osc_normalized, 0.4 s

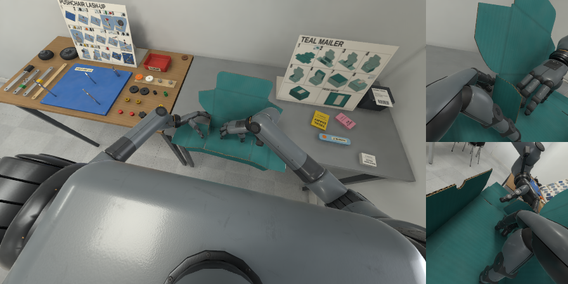R 431 -17 818, 1 1 -100, 6 100 1, 83, tips 17 -4 124, 28 97 125, 6 94 124, -17 97 121. L 457 120 834, -18 -82 -54, -94 30 -15, 96, tips 26 8 123, 29 -108 123, 6 -103 125, -18 -111 120. Base. Head 12 66. Camera 106 12 1455, 41 9 -91, 21 -98 0

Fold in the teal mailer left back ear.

[0.090, 0.006, -0.002, 0.000, -0.001, 0.042, -0.81, -0.003, 0.006, -0.001, 0.000, 0.000, 0.000, 0.000, 0.016, -0.003, 0.000, 0.000, 0.000, 0.034, -0.039, 0.010, -0.037, 0.023, 0.202, -1.00, 0.000, 0.000, 0.000, 0.006, -0.024, -0.019, 0.000, 0.000, 0.000, -0.001, 0.026, 0.013, 0.000, 0.000, 0.000, 0.000, 0.000]
